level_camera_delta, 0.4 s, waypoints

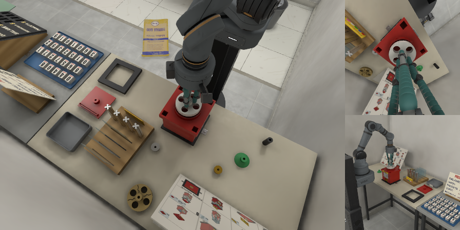R 52 550 306, 0 100 1, 48 -1 88, 21. Base. Camera 754, -1 91 41, 100 1 0

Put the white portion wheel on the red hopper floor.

R501523499499500500479 B500500500
